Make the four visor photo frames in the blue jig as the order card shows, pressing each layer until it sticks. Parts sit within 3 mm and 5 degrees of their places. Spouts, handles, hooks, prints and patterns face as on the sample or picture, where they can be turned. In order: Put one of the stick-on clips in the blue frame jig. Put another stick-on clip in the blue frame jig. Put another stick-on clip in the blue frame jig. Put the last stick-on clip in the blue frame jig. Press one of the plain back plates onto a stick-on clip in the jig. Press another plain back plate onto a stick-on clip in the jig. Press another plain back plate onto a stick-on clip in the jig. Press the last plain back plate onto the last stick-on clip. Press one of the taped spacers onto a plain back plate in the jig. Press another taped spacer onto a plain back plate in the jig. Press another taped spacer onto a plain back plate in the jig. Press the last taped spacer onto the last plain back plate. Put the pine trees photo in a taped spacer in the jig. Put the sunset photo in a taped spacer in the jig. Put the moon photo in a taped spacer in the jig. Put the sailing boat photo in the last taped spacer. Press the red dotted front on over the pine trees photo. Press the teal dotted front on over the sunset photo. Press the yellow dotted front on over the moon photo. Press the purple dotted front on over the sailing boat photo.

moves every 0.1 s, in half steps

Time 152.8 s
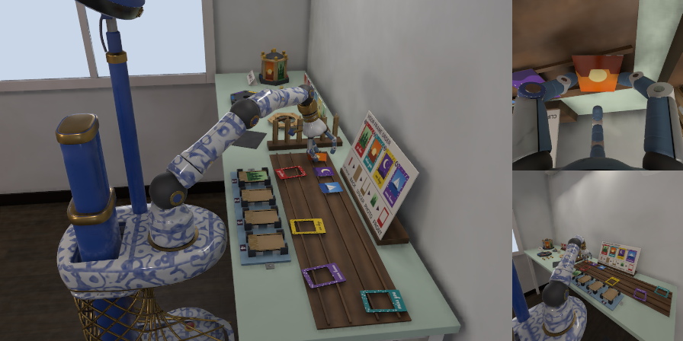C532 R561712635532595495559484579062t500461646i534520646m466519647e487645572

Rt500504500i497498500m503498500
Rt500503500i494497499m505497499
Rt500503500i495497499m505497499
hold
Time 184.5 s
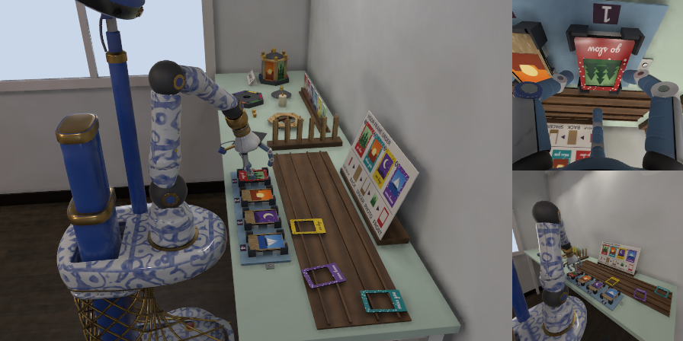C532 R499704594533594503532486594080t500452647i542524647m459524647e435601531

R537492425500502502500t500496500m496502500
R551498401500504502500
R560500385500504500500
R564500378
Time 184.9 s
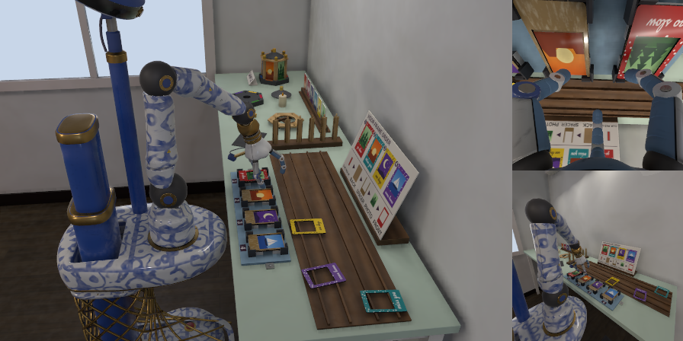C532 R509702576532595503534485593088t500448647i545526647m455526647e431601528

R566500376500502500500
R568500375500504500500
R568500375
R566502376
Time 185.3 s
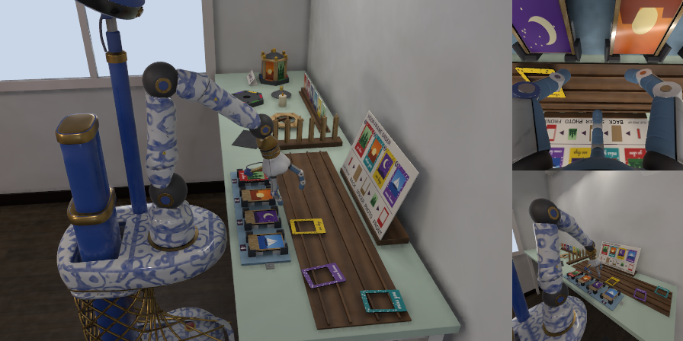C532 R524702551532595503536485592088t500448647i545526647m455526647e434601526

R565502374500504498500
R565502374
R568502375500504500500
R568504377
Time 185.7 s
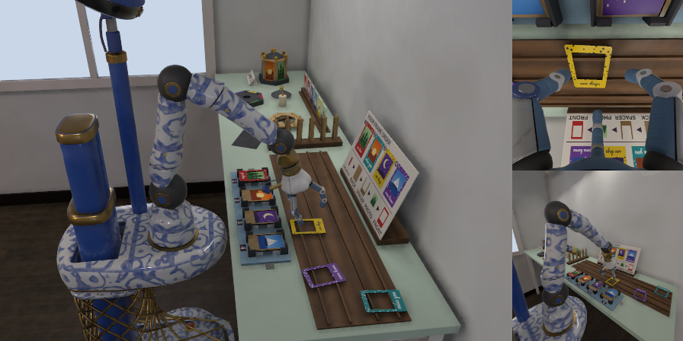C532 R538702526532595503538484591088t500448647i545526647m455526647e446602522

R568504377498504500500
R568502375
R568502377500504498500
R566504378
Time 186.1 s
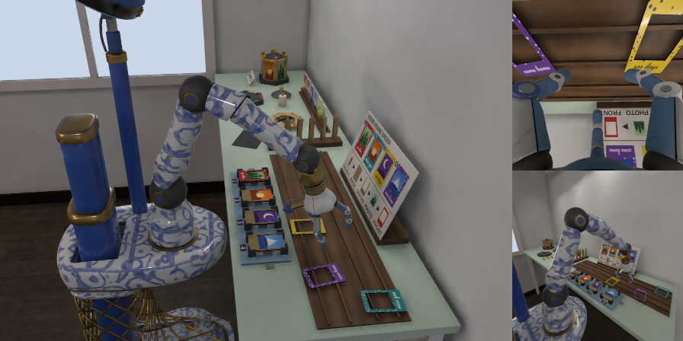C532 R553702501532595502540484590088t500448647i545526647m455526647e460607513

R566504378
R568504377500504498500
R571502379
R569502381
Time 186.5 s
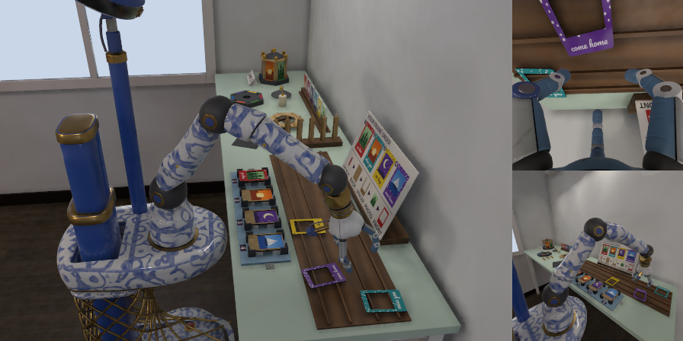C532 R567702476532595502542484589088t500448647i545526647m455526647e474616501

R568504384500502498500
R560506397500504500500
R550508416
R537514441
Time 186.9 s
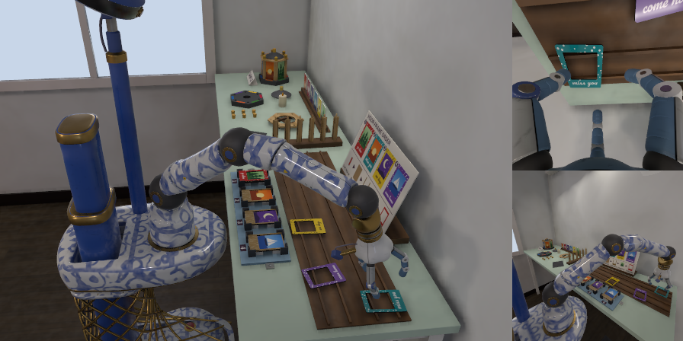C532 R579703455531595502543484589088t500448647i545526647m455526647e487633488

R522520461
R510518481
R503512493
R500508498
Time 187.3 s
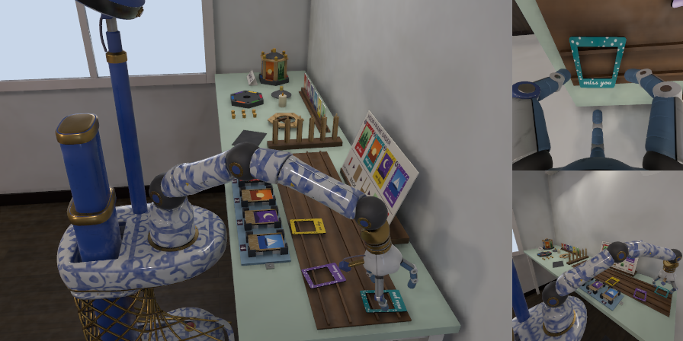C532 R582706450532595501544484589088t500448647i545526647m455526647e490639485

hold
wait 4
R500502498
hold
hold
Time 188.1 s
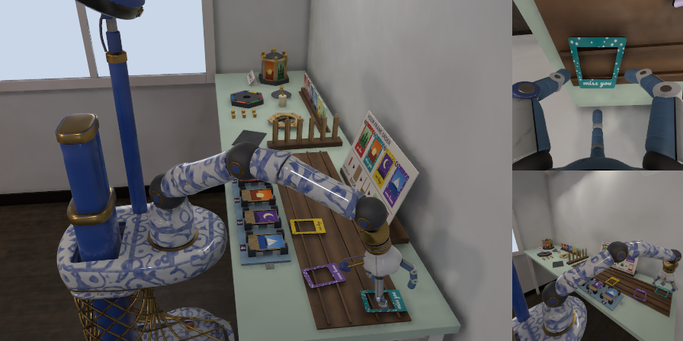C532 R582706450532595501544484589088t500448647i545526647m455526647e490638485

R502508498
R504512497
R508520498500502500500
R510524498
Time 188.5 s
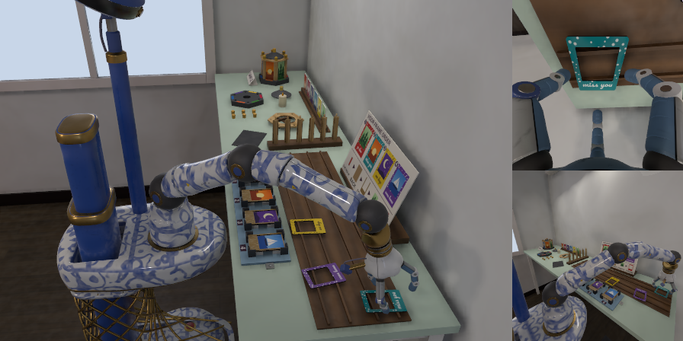C532 R583709450532595501544484588088t500448647i545526647m455526647e491640485

R508522498
R504514497t500503500i498499500m502499500
R500508498t500508500i493496500m507496500
Rt500512500i490494500m510494500
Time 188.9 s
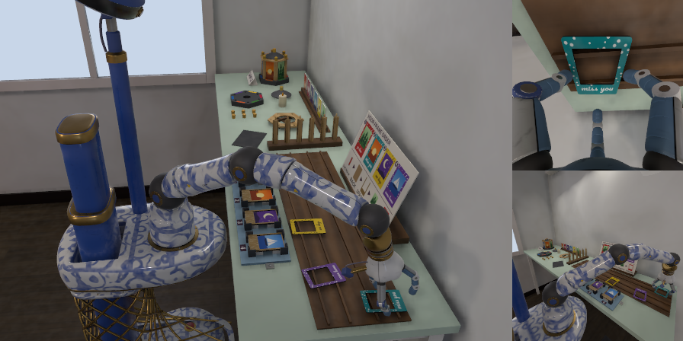C532 R584711450532595501544484588079t500453647i542524647m459524647e492641485

Rt500511500i490494500m510494500
Rt500503499i496497499m504498499
R499504496t500506498i491494498m508496498
Rt500507498i491494498m507496498
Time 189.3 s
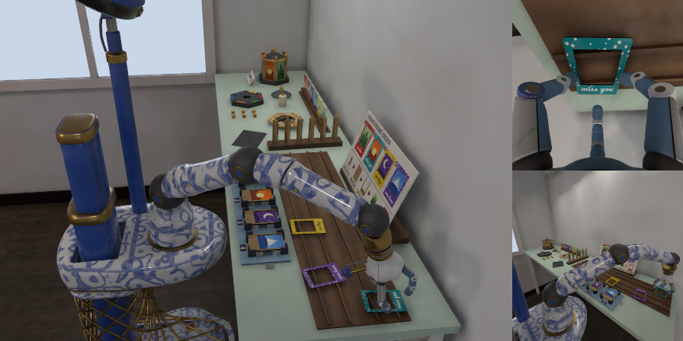C532 R584711450532595501544484588065t500459646i536523646m468519646e492641485

R499502496t500507499
R500494498
R498484498500502500500
R491468506500508498500
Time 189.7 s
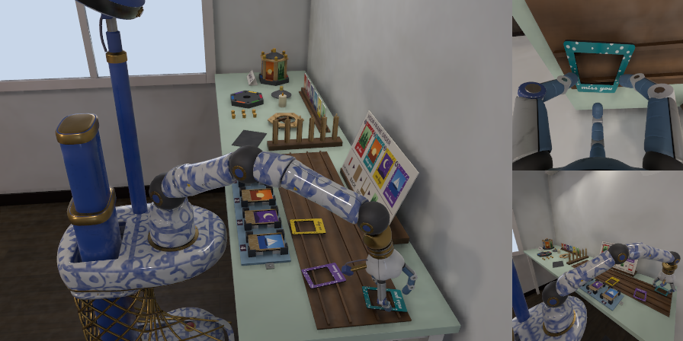C532 R584709450532595500545484588061t500459646i535524646m472516645e492641485

R483460518500516500500
R469464537500534500500
R453478557500550502500
R432488578500566500500
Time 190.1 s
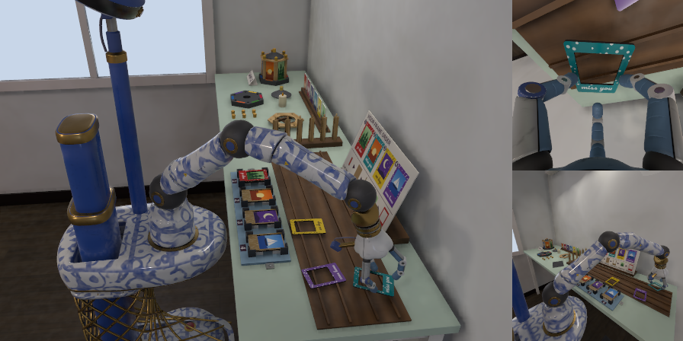C532 R576702460532594491568484572061t500459646i535524646m472516645e486628495

R421496590502578500500
R414500598502584502500
R412502598503586504500
R411502600501588504500
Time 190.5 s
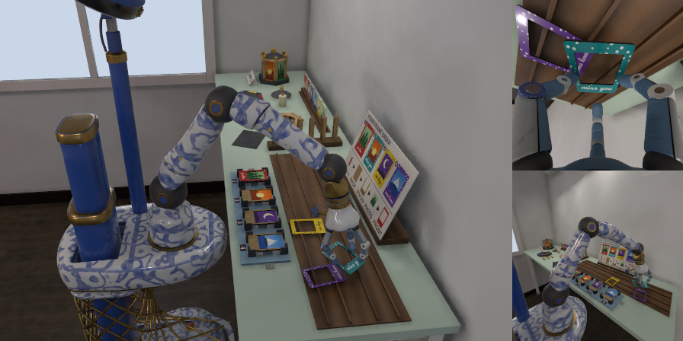C532 R559702480522595476596483521061t500459646i534524646m472516645e474613516

R409502603500588502500
R410502605500586502500
R408502607501586504500
R408502609501586504500
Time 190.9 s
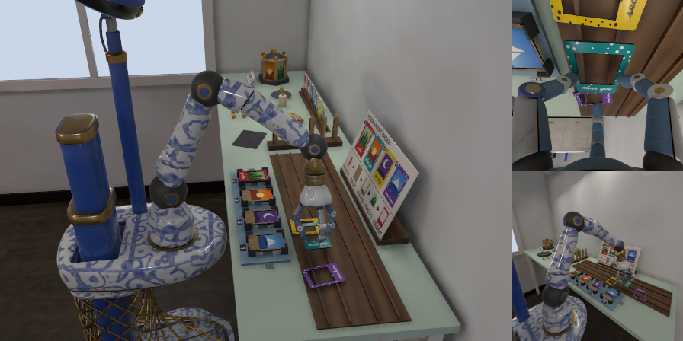C532 R540702502505595468590483461061t500459646i534524646m472516645e464608530

R409502611501586504500
R407502613501586504500
R408500615501586504500
R409500619500588502500
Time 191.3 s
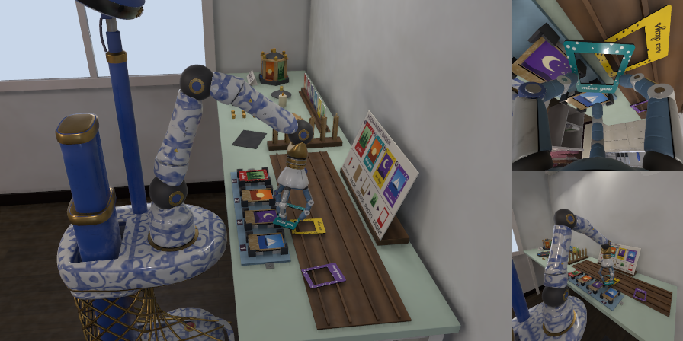C532 R520703526486595472551483416061t500459646i534524646m472516645e456606535

R411500619500588502500
R413500620502586502500
R416500618502584502500
R424500606503574504500
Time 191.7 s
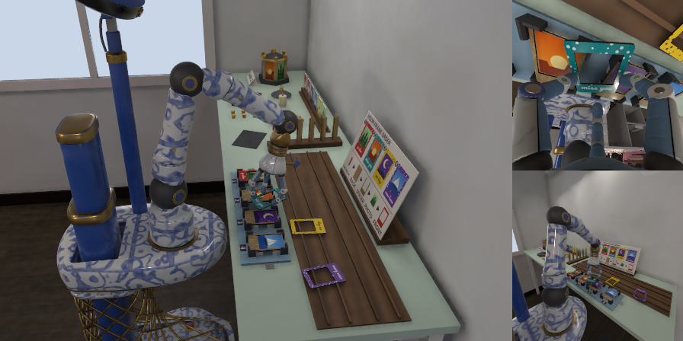C532 R502703551473595485494483402061t500459646i534524646m472516645e449604536

R438502586503562504500
R458508562502544502500
R473512538500528502500
R487512517500514502500
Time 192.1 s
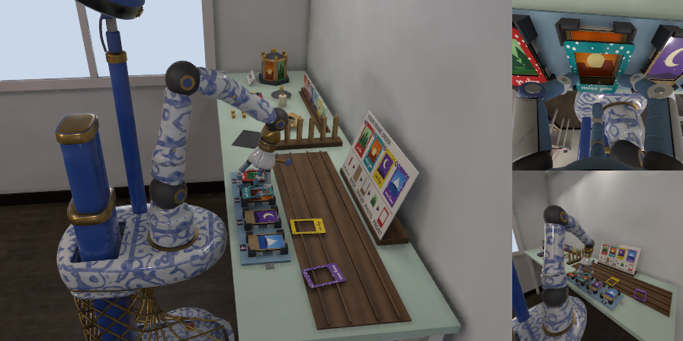C532 R494704563469595494467483407061t500459646i534524646m472516645e446603536

R497510505
hold
hold
hold
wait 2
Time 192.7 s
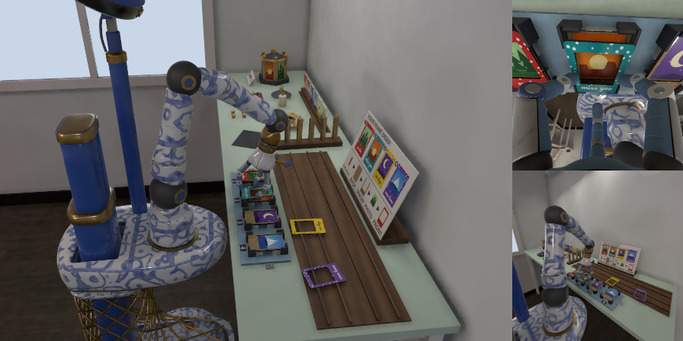C532 R494705564469595494466484407061t500459646i534524646m472516645e447603537

R504502497501498512500
R505504497501498522500
R505508497
R499510496501500506500
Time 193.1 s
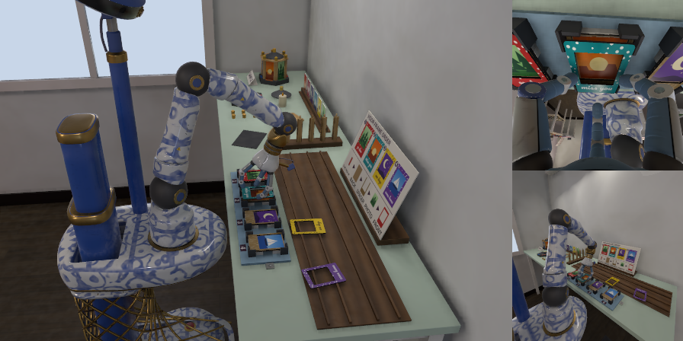C532 R495706564459591494469480407061t500459646i534524646m472516645e452606542

R497510496
R499510496
R499510496
R497512496
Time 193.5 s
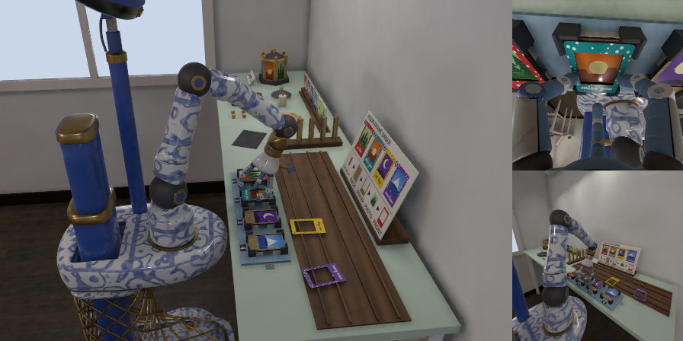C532 R495708564459591495469481407061t500459646i534524646m472516645e453606543

R498512498
R497512496
R497512496
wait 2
R497504496t500504500i494493500m499501501
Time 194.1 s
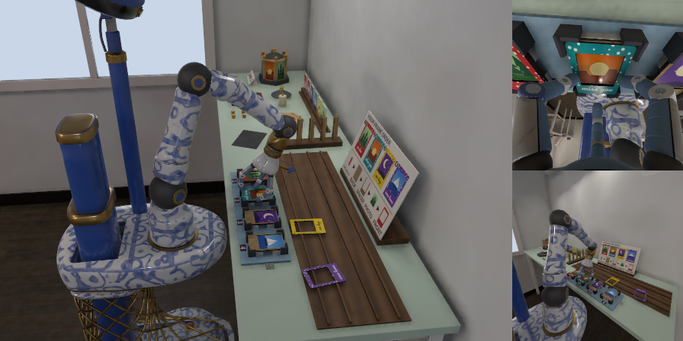C532 R495708564460591495470481407061t500460646i534526646m472516645e453606543

R497498496t500499500i499496500m494504501
R497496496t500494501i504499501m489506502
R497498496t500493500i506500500m488507501
Ri508500500
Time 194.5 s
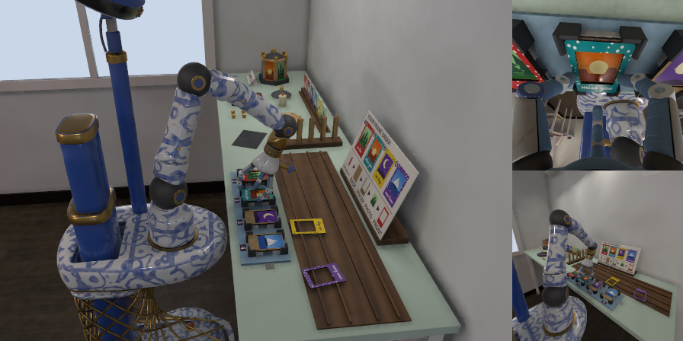C532 R495708564459591495469481407072t500455647i537524647m463521647e453606542

Rt500497500i505499500
R499500496
R499494496
R499488496500498500500
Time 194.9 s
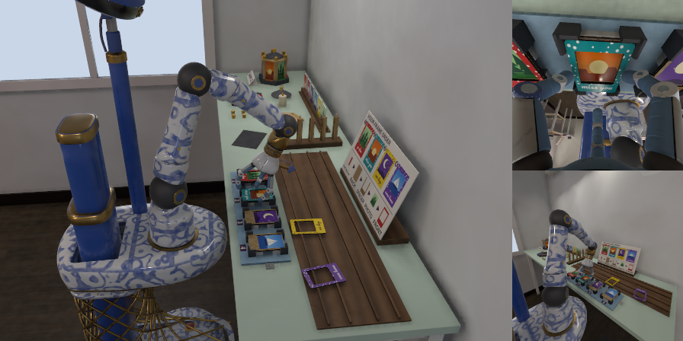C532 R495707564459591495469481407079t500452646i541524646m459524646e453606542

R503482493500492500500
R508478490500480500500t500497500i502502500m498501500
R517486484500462498500t500496500i504503500m496502500
R526494476500444498500t500496500
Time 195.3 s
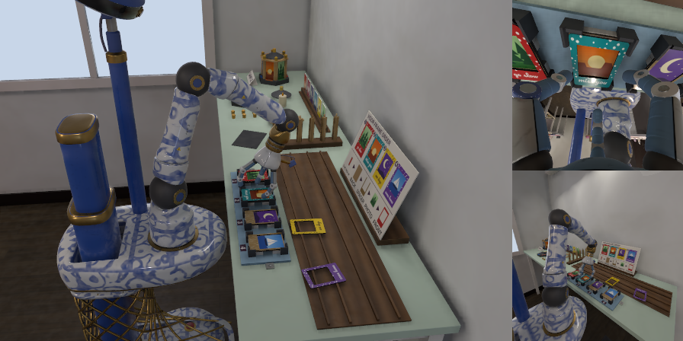C532 R497703562461591489483481403083t500450647i543525646m457525646e452606542

R536500468502426498500
R543502462502412498500
R545502460502406498500
R544500458502404498500
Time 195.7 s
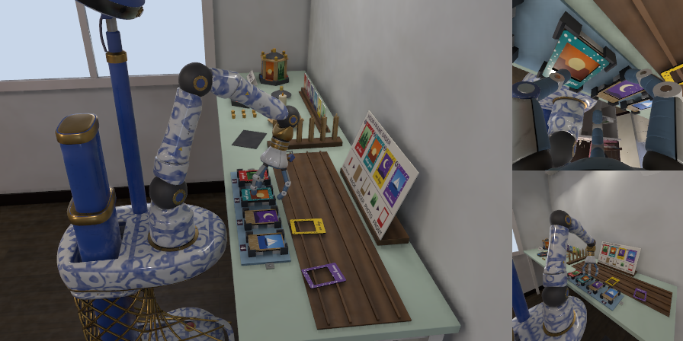C532 R506703555474592470540482410088t500448647i545526646m455526646e454606543

R544500456504404497500
R544502456504404497500
R544502456504404497500
R545500454504402497500
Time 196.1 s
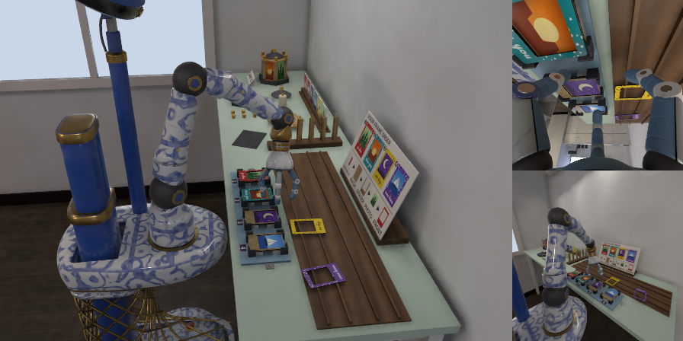C532 R517703546500593463588483456088t500448647i545526646m455526646e450604538

R545500454504402499500
R545500452504404499500
R545500452504404499500
R547500451502404500500
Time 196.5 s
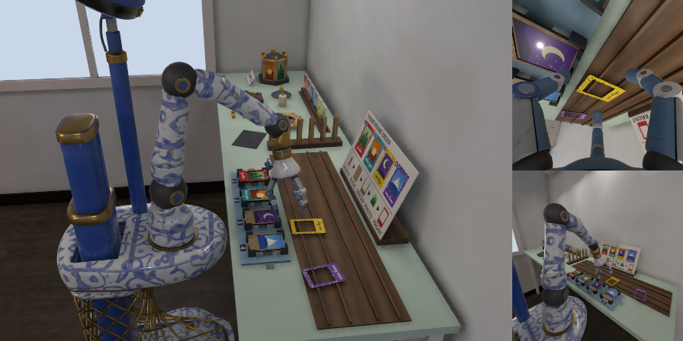C532 R528703537523594473596483523088t500448647i545526646m455526646e444602530

R547500451502404502500
R547500451502406502500
R544502456502416502500
R535506464500430500500
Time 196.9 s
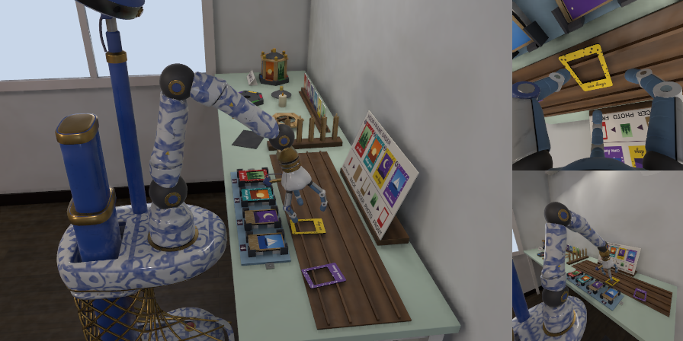C532 R538703529532594493563484576088t500448647i545526646m455526646e445602526

R525514474500450500500
R514518481500468500500
R506518491500484500500
R501514494
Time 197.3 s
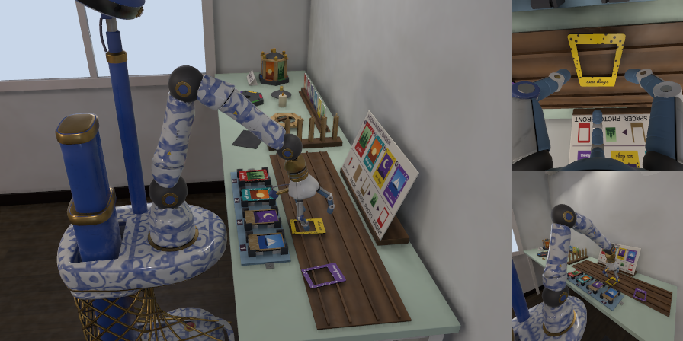C532 R542706526533595502542484589088t500448647i545526646m455526646e450603525

hold
hold
hold
R499506496
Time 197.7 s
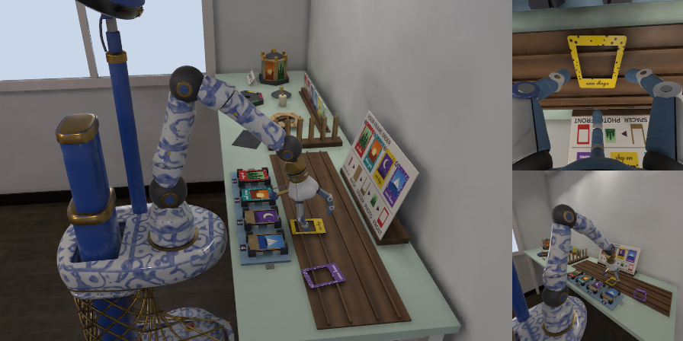C532 R542706526533594502541484590088t500448647i545526646m455526646e451603526

R501512496
R503520495
R505524497
R505520497
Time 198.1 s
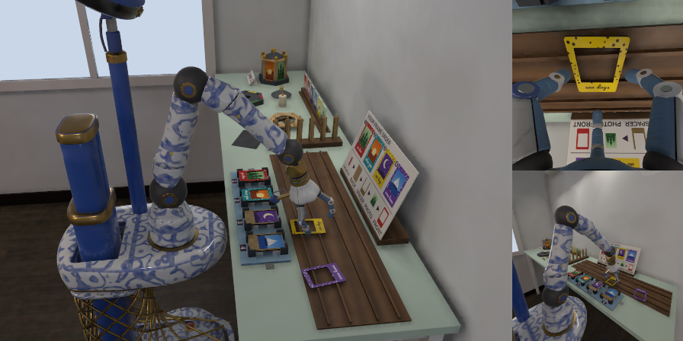C532 R543710526533595502541484590088t500448647i545526646m455526646e453604526

R501514496t500503500i497498500m503499500
R499508494t500509500i493496500m508496500
Rt500512500i490494500m511494500
R499504494t500507500i493496500m506496500
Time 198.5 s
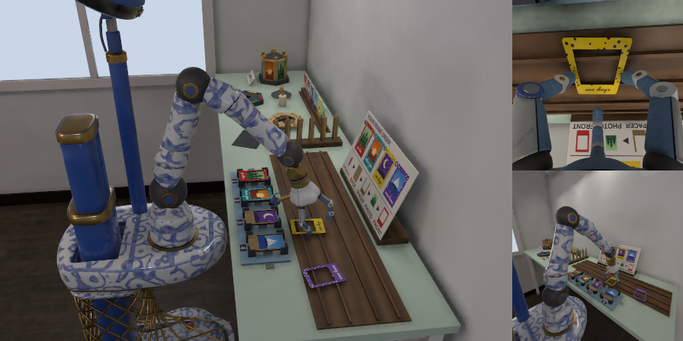C532 R543711526533594502541484590070t500458647i538522646m463522646e455604526

Rt500504500i495497500m505497500
Rt500507498i490494498m509495498
hold
Rt500507499
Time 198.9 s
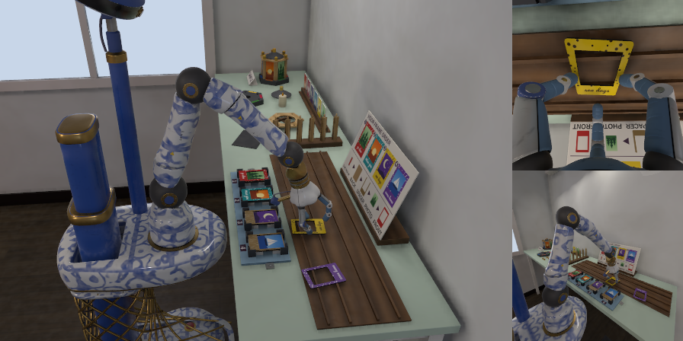C532 R543711526533594502541484590062t500459646i535524646m471517645e455604526

hold
hold
R497504495
hold
hold
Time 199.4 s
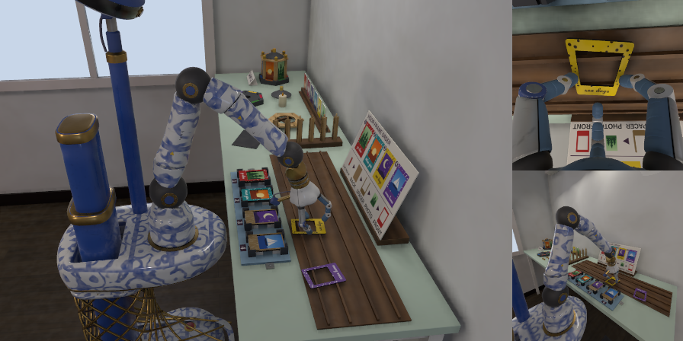C532 R543711526533594501541484590061t500459646i534524646m472516644e455604526

hold
R499494496
R497484496500502500500
R495470495500508500500
R491462496500518500500
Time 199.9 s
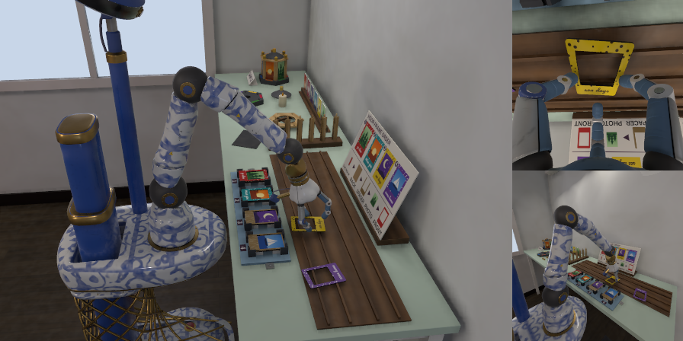C532 R542708525533595500544485589061t500459647i534524646m472516644e452604526

R485466495502538500500
R476480495500556500500
R466492495500574502500
R458498496500588502500
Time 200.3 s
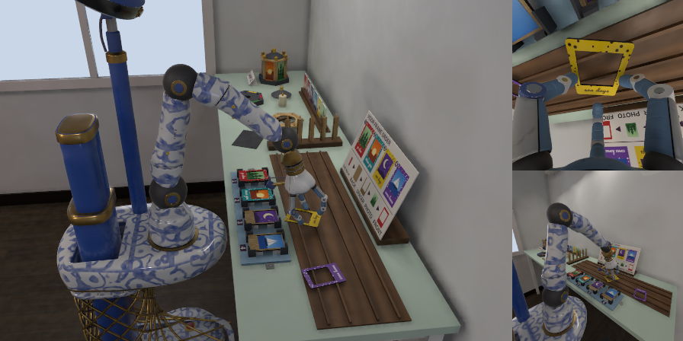C532 R538702525531595489573484567061t500459647i534524646m472516644e446602526

R454502495500596500500
R454504495500598500500
R453502498500598500500
R449502500500598502500
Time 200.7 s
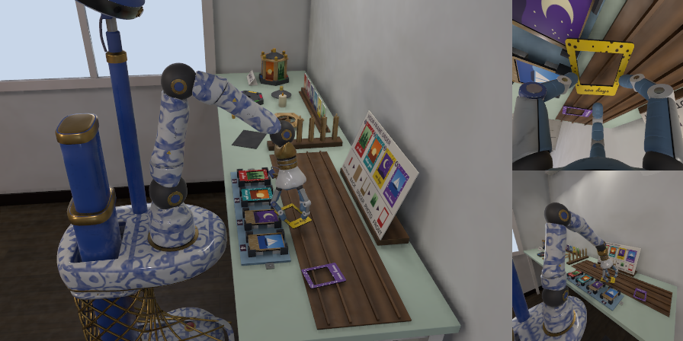C532 R528702524517595472598484506061t500459647i534524646m472516644e445602528

R447502503500598502500
R448502505500598502500
R448500507500596500500
R449502509500596502500
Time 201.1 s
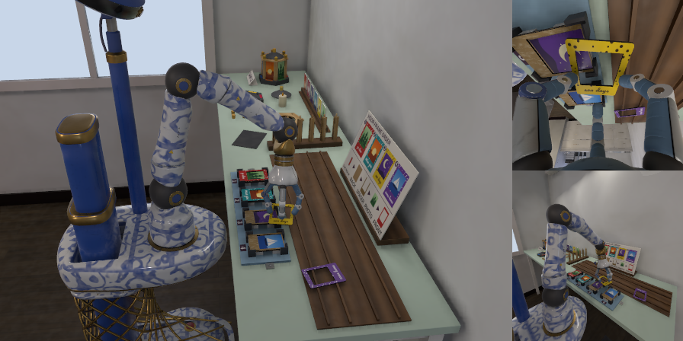C532 R517702526496595468579484441061t500459647i534524646m472516644e447603530

R449502511500598502500
R451502512500596502500
R452500514500596500500
R454502516502594500500
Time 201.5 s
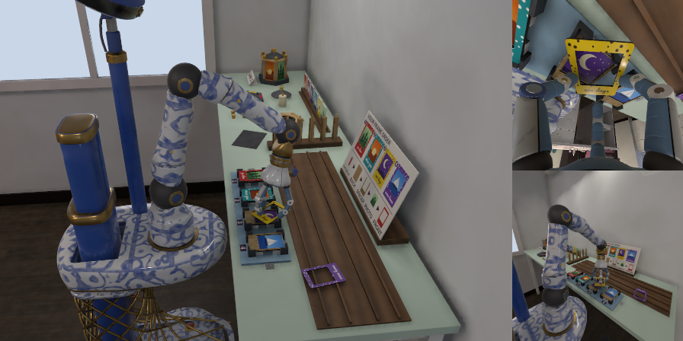C532 R506703529476595479523484404061t500459647i534524646m472516644e448603531

R460502515502582500500
R468504511500568502500
R477508507500548502500
R488514502500530500500
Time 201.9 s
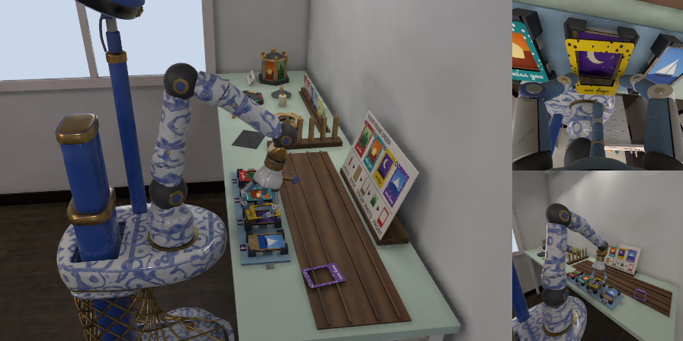C532 R499703533469595493474485405061t500459647i534524646m472516644e446602529

R494514499500514500500
R497510496e516506525
R499506496
hold
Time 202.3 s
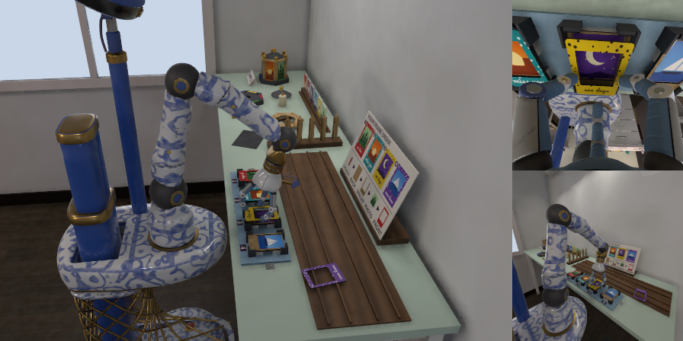C532 R498705533468595495468484406061t500459647i534524646m472516644e447603530

hold
hold
R500504498502500500500
R500506498502500502500
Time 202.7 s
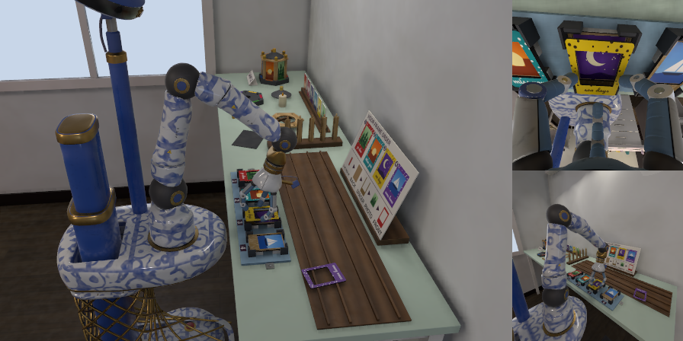C532 R498706533468595496468485406061t500459647i534524646m472516644e447603530

R500510498
R499512496
R497512496
R497510496
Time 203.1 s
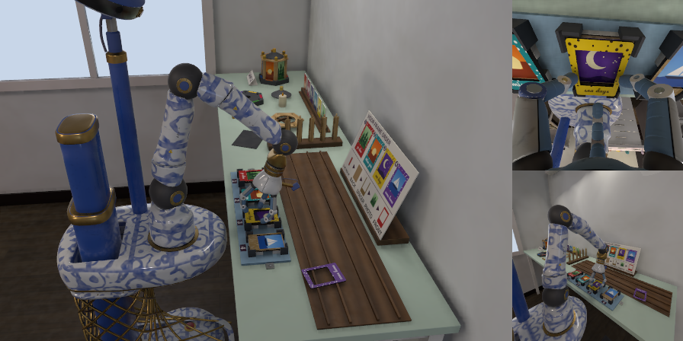C532 R498708533467594496468485406061t500459647i534524646m472516644e449603531

R499510496
R499512496
R499512496
R497514496
